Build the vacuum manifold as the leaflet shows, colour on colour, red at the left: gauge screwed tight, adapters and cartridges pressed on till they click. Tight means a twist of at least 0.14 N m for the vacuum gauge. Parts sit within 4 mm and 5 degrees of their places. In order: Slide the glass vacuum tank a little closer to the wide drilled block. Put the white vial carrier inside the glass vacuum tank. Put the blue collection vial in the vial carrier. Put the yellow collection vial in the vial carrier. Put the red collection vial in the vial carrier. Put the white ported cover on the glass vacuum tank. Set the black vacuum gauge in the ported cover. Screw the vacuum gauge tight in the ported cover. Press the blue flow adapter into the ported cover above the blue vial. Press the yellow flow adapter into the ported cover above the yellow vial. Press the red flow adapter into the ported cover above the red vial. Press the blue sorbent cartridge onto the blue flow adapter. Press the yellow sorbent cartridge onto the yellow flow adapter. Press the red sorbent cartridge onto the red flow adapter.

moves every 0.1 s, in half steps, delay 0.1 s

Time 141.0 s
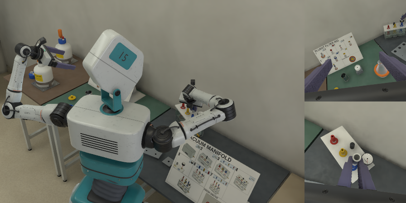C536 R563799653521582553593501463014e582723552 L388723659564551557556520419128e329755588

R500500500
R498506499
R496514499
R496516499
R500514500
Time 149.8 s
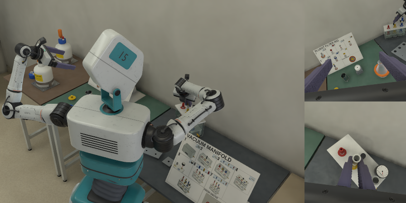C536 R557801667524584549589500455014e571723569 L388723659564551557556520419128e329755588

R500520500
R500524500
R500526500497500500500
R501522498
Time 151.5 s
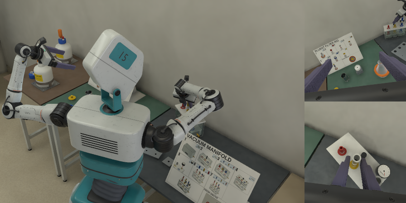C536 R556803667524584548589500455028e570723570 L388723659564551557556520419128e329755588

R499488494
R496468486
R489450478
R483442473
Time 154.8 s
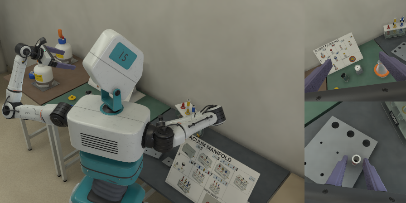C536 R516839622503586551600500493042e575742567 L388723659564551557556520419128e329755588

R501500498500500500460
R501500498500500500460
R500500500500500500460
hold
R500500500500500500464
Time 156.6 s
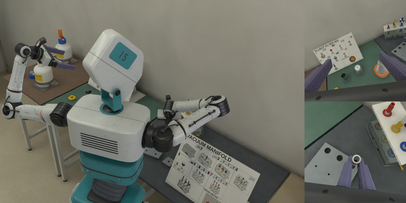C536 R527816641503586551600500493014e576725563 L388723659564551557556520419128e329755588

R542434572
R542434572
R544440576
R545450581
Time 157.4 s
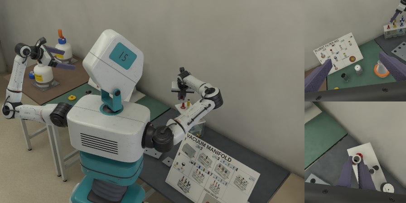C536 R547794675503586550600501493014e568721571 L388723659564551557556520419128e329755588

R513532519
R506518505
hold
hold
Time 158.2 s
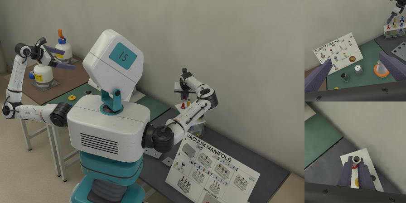C536 R550800682503586551600500493014e565725576 L388723659564551557556520419128e329755588

R500514500
R500518500
R500524500497502500500
R500528500
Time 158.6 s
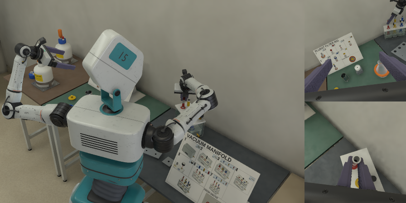C536 R550802682503586552600500493014e565726576 L388723659564551557556520419128e329755588

R500524500
R501520498
R501512498
R501506498
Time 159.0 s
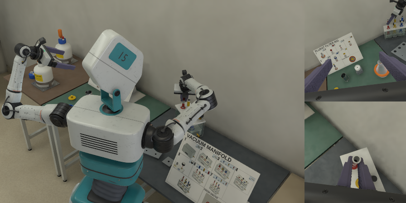C536 R550803682504586552600500492014e565727576 L387723658564551557556520419128e329755588

R500504500
hold
hold
R500504500500500500515
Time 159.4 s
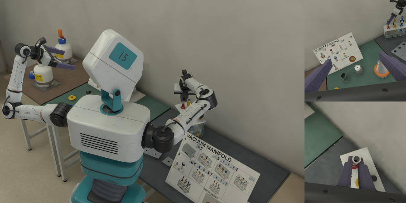C536 R550803682504586551600500492014e565727577 L388723659564551557556520419128e329755588

R500504500500500500514
hold
hold
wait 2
R499486494
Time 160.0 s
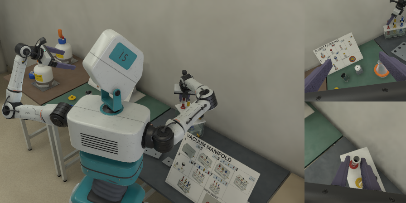C536 R550803682504586551600500492028e565727577 L388723659564551557556520419128e329755588

R499464486
R499444476500500500540
R500434472500500500540
R498424470500500500540
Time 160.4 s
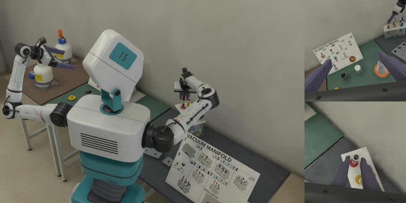C536 R550796679504586551600500492028e567723573 L388723659564551557556520419128e329755588

R498410470498500499527
R498402470
R497400472499500502500
R497412475e502460476
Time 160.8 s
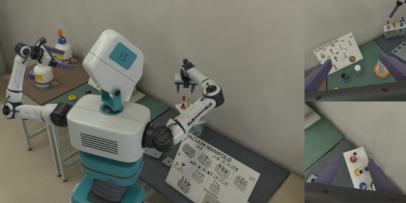C536 R550777672504586551600500492070e570714567 L388723659564551557556520419128e329755588

R498430480e497466482
R500458487
R501484496
hold
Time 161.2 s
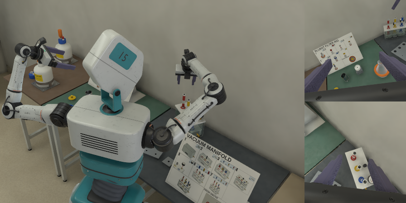C536 R549762668504586551600500492070e570707562 L388724659564551557556520419128e329755588

hold
hold
hold
R500500500
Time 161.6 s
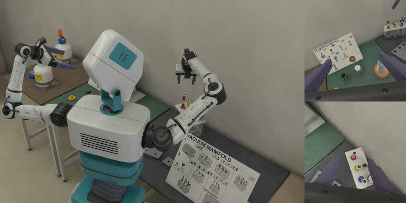C536 R550762668504586550600500492070e570707562 L388723659564551557556520419128e329755588

hold
hold
hold
hold
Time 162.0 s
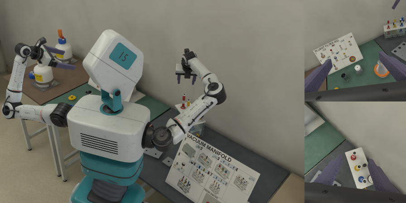C536 R550762668504586550600500492070e570707562 L388723659564551557556520419128e329755588

hold
hold
hold
hold
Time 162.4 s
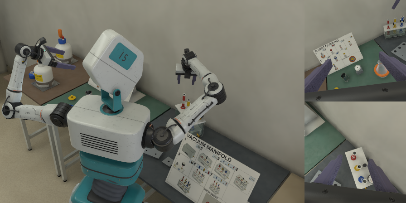C536 R550762668504586550600500492070e570707562 L388723659564551557556520419128e329755588

done
